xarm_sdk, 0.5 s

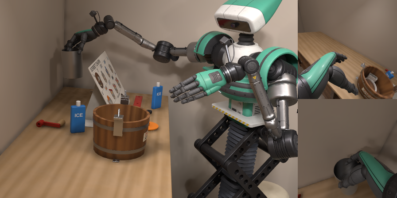R 619 -564 279, 56 26 -79, 44 -90 1, 75, tips 14 1 126, 20 74 129, 3 108 124, -13 104 121, -27 95 107. L 489 250 303, 36 -68 -63, -90 -42 -7, 96, tips 15 12 123, 21 -106 124, 4 -106 125, -13 -107 122, -28 -104 102. Base. Camera 1179 1309 645, -45 -84 -29, -89 45 8
right.set_servo_cartesian([618.9, -564.2, 279.0, 179.2, -38.0, 26.7])
right.set_gripper_position(663)
right.move_thumb(14.3, 1.3, 126.2)
right.move_index(20.0, 73.8, 128.6)
right.move_middle(3.4, 108.4, 124.4)
right.move_ring(-13.0, 103.6, 120.8)
right.move_little(-27.5, 95.4, 106.8)
left.set_servo_cartesian([489.3, 250.3, 302.7, -174.1, -50.4, -69.6])
left.set_gripper_position(850)
left.move_thumb(15.0, 12.0, 123.1)
left.move_index(21.1, -105.6, 124.2)
left.move_middle(4.0, -106.2, 125.3)
left.move_ring(-12.6, -106.9, 121.5)
left.move_little(-28.1, -104.4, 102.2)
base.move(0.0, 0.0, 0.0)

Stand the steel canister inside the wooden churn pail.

right.set_servo_cartesian([653.5, -440.5, 351.6, 179.2, -37.8, 33.9])
right.set_gripper_position(572)
right.move_thumb(11.2, 26.6, 126.9)
right.move_index(20.1, 79.6, 128.5)
right.move_middle(5.8, 82.1, 124.4)
right.move_ring(-11.4, 92.0, 122.9)
right.move_little(-27.5, 95.6, 107.2)
left.set_servo_cartesian([489.0, 250.9, 302.6, -174.1, -50.5, -69.6])
